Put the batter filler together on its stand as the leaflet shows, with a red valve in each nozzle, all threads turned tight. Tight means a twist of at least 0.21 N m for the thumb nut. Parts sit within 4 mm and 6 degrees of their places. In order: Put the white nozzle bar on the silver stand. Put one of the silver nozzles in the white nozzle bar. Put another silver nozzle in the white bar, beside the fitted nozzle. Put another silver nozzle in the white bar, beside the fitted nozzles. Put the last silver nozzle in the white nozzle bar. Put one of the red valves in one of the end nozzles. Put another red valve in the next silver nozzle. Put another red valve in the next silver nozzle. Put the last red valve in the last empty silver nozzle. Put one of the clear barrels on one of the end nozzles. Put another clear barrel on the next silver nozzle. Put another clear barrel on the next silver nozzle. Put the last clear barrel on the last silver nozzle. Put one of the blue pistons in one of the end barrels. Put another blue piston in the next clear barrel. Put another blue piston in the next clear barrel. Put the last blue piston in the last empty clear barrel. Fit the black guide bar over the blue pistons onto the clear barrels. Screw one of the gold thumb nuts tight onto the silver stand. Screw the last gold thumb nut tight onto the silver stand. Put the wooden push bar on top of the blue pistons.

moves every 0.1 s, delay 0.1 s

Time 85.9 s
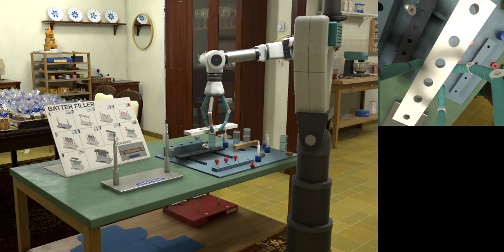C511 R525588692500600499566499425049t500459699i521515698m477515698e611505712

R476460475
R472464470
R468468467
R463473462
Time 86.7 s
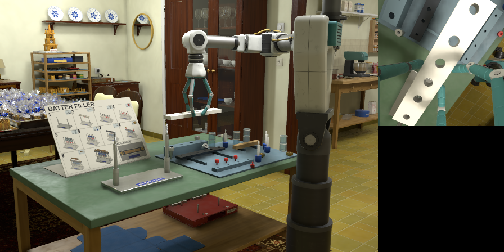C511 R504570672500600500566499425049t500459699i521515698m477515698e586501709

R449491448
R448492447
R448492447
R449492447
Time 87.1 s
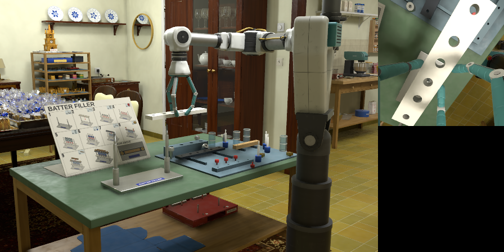C511 R488567656501600500566500425049t500459699i520515698m476514698e567499701

R449492447
R449492447
R449493448500499502500
R453498452
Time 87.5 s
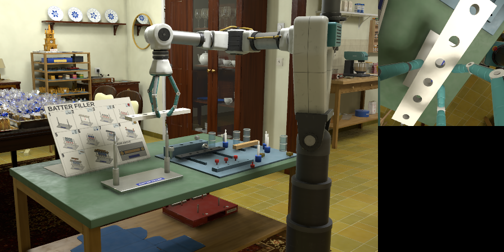C511 R471565640501600500566500425049t500459699i520515698m476514698e548499688

R460505459
R474514472
R487519484
R496516494
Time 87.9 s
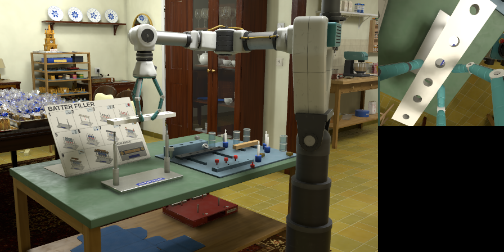C511 R459568628500600500566500425049t500459699i520515698m476514698e536499675

hold
hold
hold
R501499498
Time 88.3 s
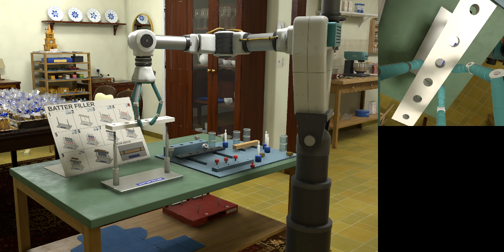C511 R458571628499600500566501425049t500459699i520515698m476514698e535501674

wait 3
R502500498
R502501498
R502504498500499500500
R502505499
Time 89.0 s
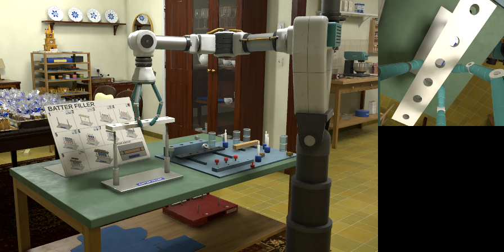C511 R458572628499600500566501425049t500459699i520515698m476514698e535501674

R501509499
R501512499m500489498
R501517498
R501521498
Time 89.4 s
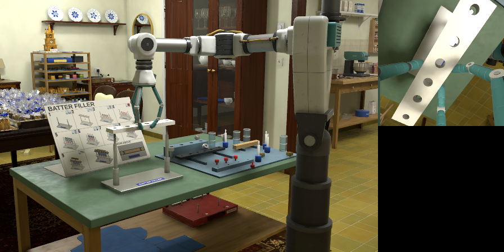C511 R459575628499600500567500426049t500459699i520515698m476514698e535503674

R501519498
R501516498
hold
hold
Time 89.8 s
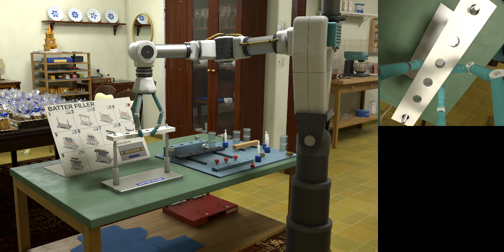C511 R459581628499600500567500426049t500459699i520515698m476514698e536506674

hold
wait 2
R500498499501500500500
R500499499
R500501499
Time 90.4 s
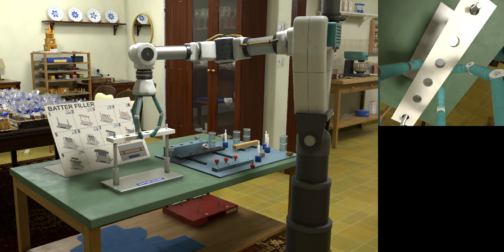C511 R459583628499600500567500426049t500459699i520515698m476514698e535507674

R500503499501499500500
R500506499
R501510499
R501516499
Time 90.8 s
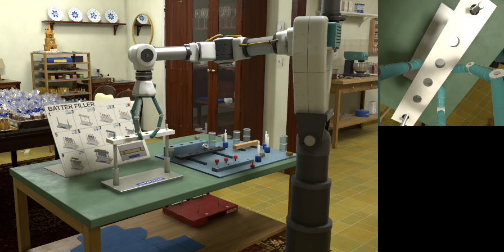C511 R458584628499600501567501426049t500459699i520515698m476514698e535507673

R501522499
R501527499
R500530498
R501531498
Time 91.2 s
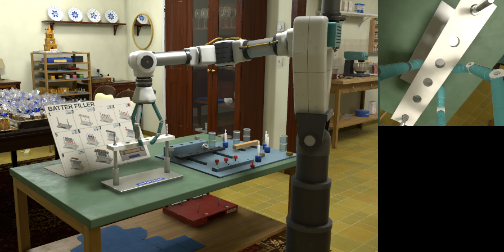C511 R458590628500600501568501426049t500459699i520515698m476514698e535510673

R501532498
R501530499
R501527499500500501500
R500520499
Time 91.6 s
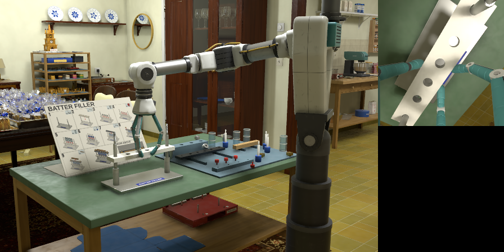C511 R458601628500600501568501426050t500459699i520515698m476514698e535515671

R501513498
R501507498
hold
hold
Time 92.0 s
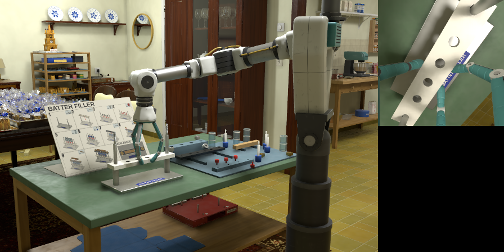C511 R458607628499600501568501426050t500459699i520515698m476514698e536518671

hold
R500498499
hold
R500499499t500510499i498493499m501495500
Rt500499500i500499500m500499500
Ri501500500m499500500
Rt500499500i502500500m498501500
